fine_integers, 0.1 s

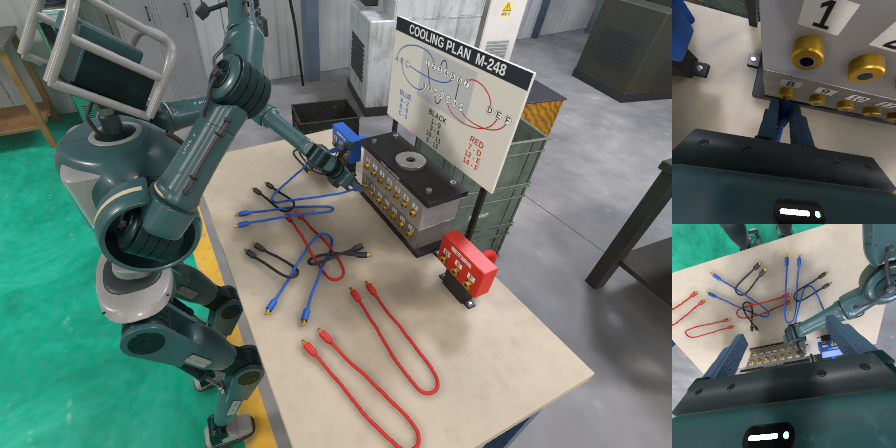R 346 64 486, 0 0 -100, 0 100 0, 110. L 650 64 62, 68 0 -74, 0 -100 0, 16. Base. Camera 140 -829 808, 32 67 -67, 90 -43 1
34567,6434,48615,-1,31405,-3,11000,64999,6367,6155,29266,-52,11416,1643,0,0,0

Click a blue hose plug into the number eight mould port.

34656,6417,48589,0,31415,1,11000,66043,6302,6054,29241,-77,11422,39,6,-16,-2
